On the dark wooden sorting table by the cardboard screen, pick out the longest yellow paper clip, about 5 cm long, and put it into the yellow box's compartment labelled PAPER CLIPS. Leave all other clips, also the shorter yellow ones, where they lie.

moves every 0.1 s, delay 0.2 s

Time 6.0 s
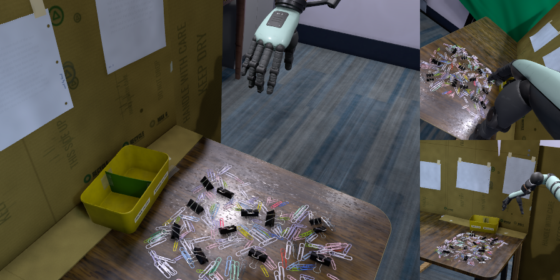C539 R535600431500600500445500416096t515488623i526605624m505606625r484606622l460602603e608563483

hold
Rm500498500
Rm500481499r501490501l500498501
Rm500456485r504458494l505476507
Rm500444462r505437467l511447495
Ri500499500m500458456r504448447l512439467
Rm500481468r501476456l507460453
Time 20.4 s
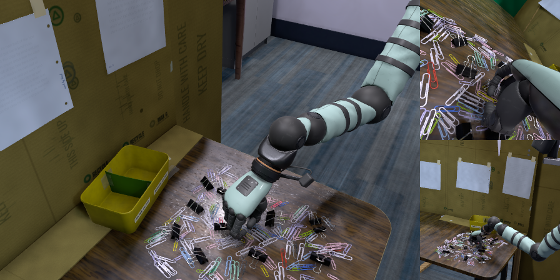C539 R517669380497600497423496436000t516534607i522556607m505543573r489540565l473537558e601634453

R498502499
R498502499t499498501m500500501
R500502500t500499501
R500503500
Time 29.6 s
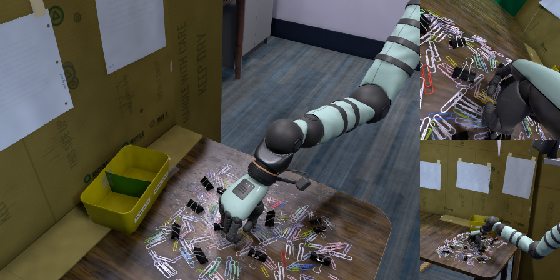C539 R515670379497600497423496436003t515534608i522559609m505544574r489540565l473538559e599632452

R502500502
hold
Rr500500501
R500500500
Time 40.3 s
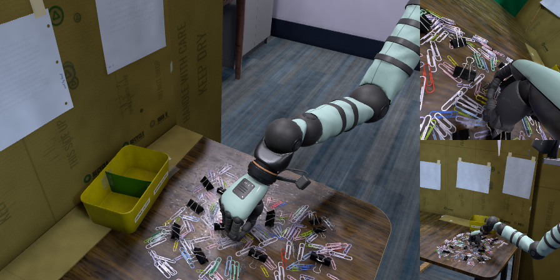C539 R516670379498600497423496436000t515539608i521551609m505543570r489540562l473537556e599632452

R499491500m500500497r500501498l500501498
R500490500
R499491500
Rm500501499r500501499l500501499
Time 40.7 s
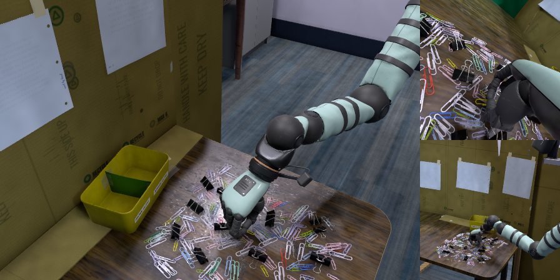C539 R516667379497600497423496436000t515540608i521550609m505543566r488541559l473538554e599632452

hold
hold
hold
R500494500498501502500
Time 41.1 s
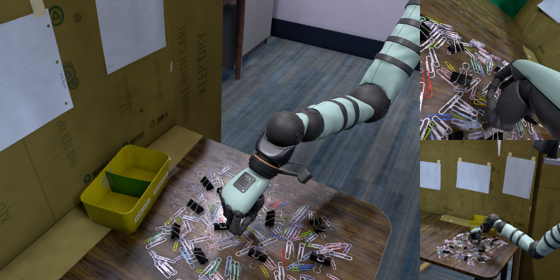C539 R516665379497600497423496436000t515540607i521550609m505544565r488542558l473539552e599632452

R501487500497502505500
R502478499495503508500
R502471497493504510500
R501473496492505512500
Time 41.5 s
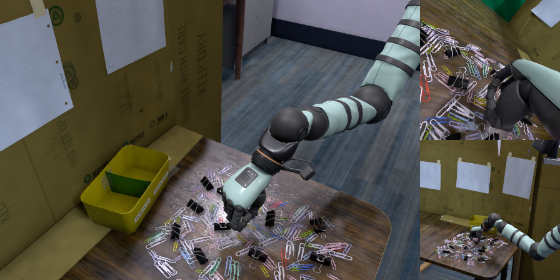C539 R515662379493600495423491437000t515540607i521550609m505544565r488542558l472539552e600633452

R501479496491505514500
R502480495491505515500
R501479494491505515500
R500478492491506514500
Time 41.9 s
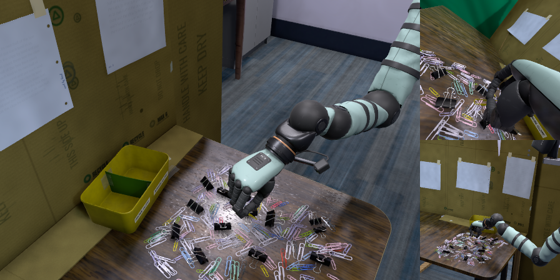C539 R515651377475595483422470445000t515540607i521550609m505544565r488542558l472539552e607637453

R500478493491506514500
R501479493492505514500
R501481494493504512500
R501485495494503509500
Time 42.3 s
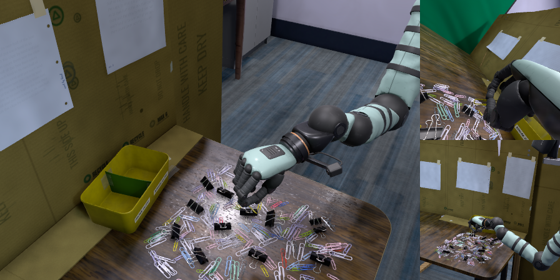C539 R515640374453584474427446457000t515540607i521550609m505544565r488542558l472539552e614639453

R500491497496503507500
R500496499
R500499499499500501500
hold
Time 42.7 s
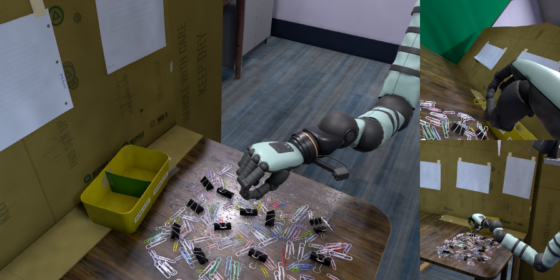C539 R515633372439574470434432467000t515540607i521550609m505544565r488542558l472539552e617640453

hold
B500499500
B501493500
R500500500 B503480500
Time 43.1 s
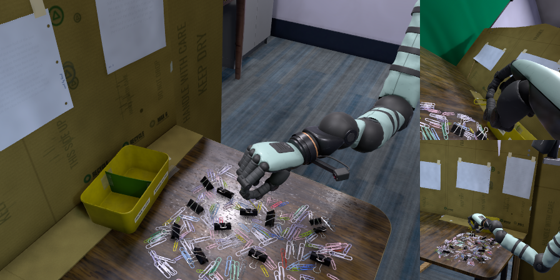C539 R514633371439573469435432467000t515540607i521550609m505544565r488542558l472539552e617640453

B505466500
B507454500
B508446500
B508443501
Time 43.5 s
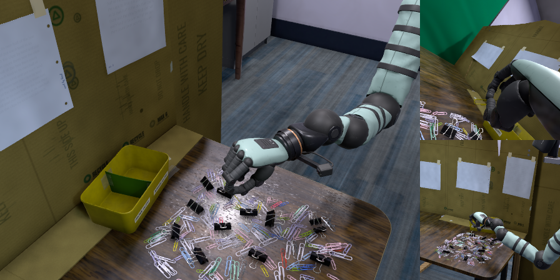C539 R505633376439573469435432467000t515540607i521550609m505544565r488542558l472539552e609640456

B508442501
B508445500
B508452500
B506461500
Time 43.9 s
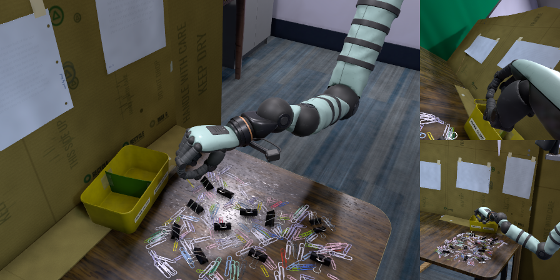C539 R481633387439573469435432467000t515540607i521550609m505544565r488542558l472539552e586640467

B504473500
B502488500
hold
hold
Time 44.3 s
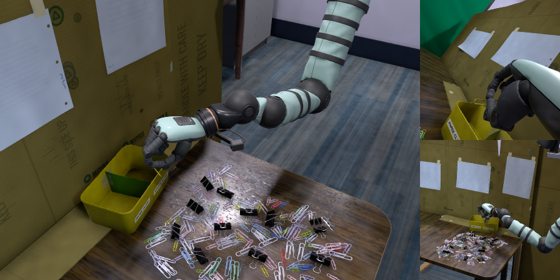C539 R467633393439573469435432467000t515540607i521550609m505544565r488542558l472539552e570640474

hold
hold
hold
hold
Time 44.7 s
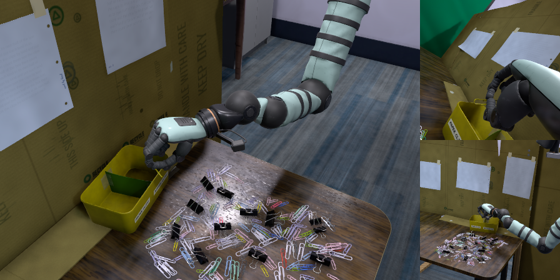C539 R468633393439573469435432467000t515540607i521550609m505544565r488542558l472539552e570640474

R497500500500502498500
R493501499500504496500
R488501497500505493500
R483501497500507490500
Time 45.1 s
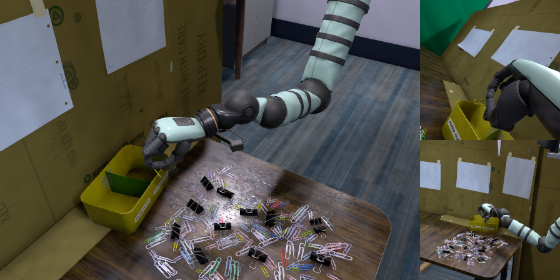C539 R467633393440574470433433468000t515540607i521550609m505544565r488542558l472539552e569640474

R480501497500509488500
R479501496500511487500
R479502496500511486500
R479502497500510486500
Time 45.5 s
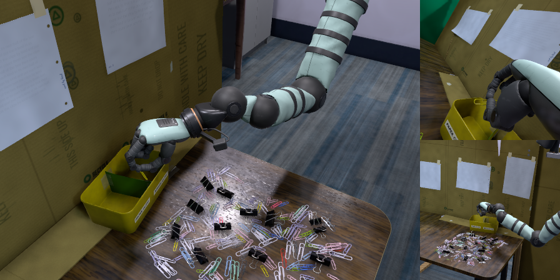C539 R460634392448582475422443476000t515540607i521550609m505544565r488542558l472539552e563633465

R479503498500510487500
R481505497500511487500
R484507497500511487500
R485510497501510487500
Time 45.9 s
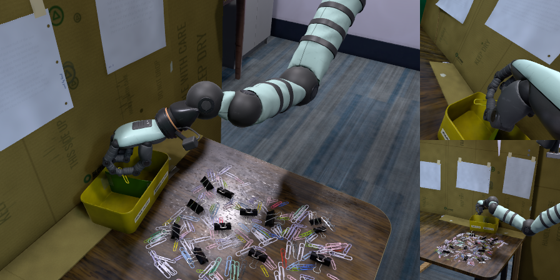C539 R450636391465592483408463491000t515540607i521550609m505544565r488542558l472539552e553620454

R485521499501507491500
R485532499500504495500
R492540501
R498539499
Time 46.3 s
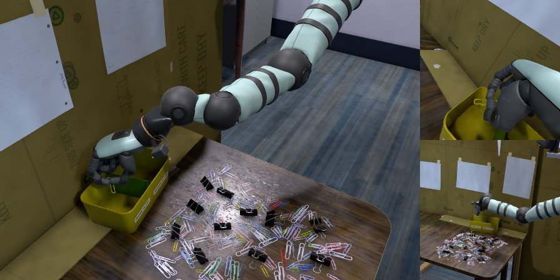C539 R445642389477596487403477503000t515540607i521550609m505544565r488542558l472539552e544605446

R500534499
R500526500
R499519500
R500516500
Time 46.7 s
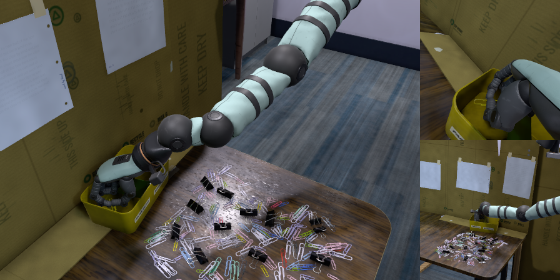C539 R443660390479597487402479504000t515540607i521550609m505544565r488542558l472539552e541602447

R500509500
Rt500503498i500498499
hold
hold
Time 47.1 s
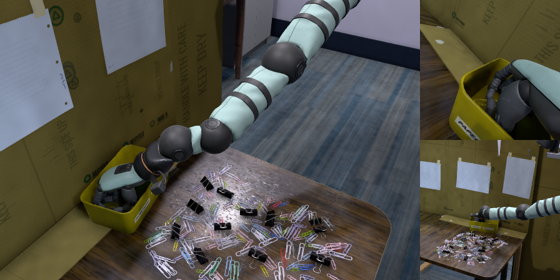C539 R443665390479597487402479504000t515540607i521550609m505544565r488542558l472539552e540601446

Rt500502499i500499500
Rt500501500
Rt500499500i500501500
hold
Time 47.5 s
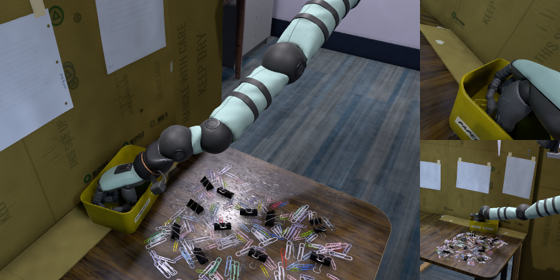C539 R443665390479597487402479504000t515541607i521550609m505544565r488542558l472539552e540601446

Rt500498500i500502500
Ri500502500
Rt500496500i500504500m500500501r500500501l500500501
Rt501494500i501508500m500499505r500499504l500499504
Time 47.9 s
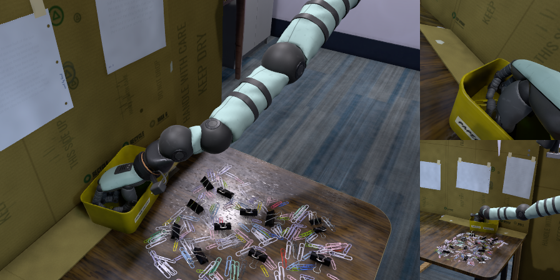C539 R443665390479597487402479504000t515539607i521552609m505544565r488542558l472539552e540601446

Rt501495501m500500506r500499505l500499505
Ri500505501m500500506r500499505l500499505
Rm500500505r500499504
Rr500499503l500499502
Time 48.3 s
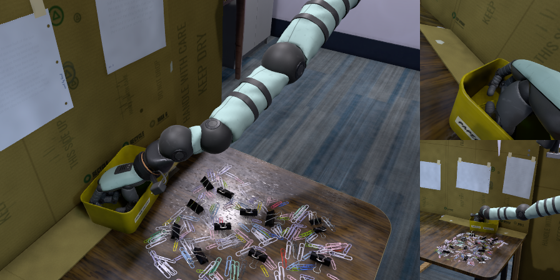C539 R443665390479597487402479504003t515534608i522559609m505544570r489541562l473538556e540601446

R500499500
R500493499m500500501r500500501l500500501
R500484499
R501472500
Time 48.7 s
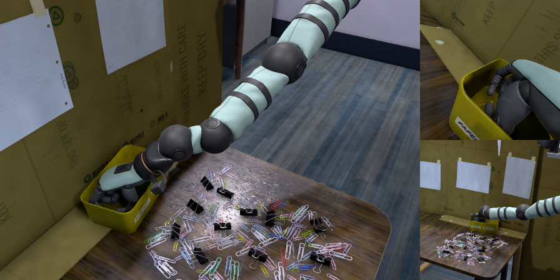C539 R443665390479597487402479504004t516533609i522560610m505544574r489540565l473537559e540601446

R501463501
R505457501
R510454502500499500500t500498500i500501500
R517463503501497504500t500495500i501505500
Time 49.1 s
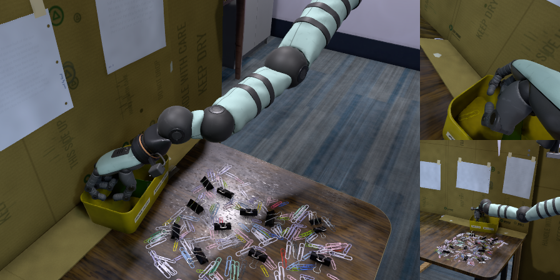C539 R443651390478597487402479504004t516533609i522560610m505544574r489540566l473538559e542604447

R522473505501494508500t500491500i501508500
R526482507501491511500t500489500i501511500
R527486508501490514500t500489501i501511500
R529488508501490514500t500491501i501508500
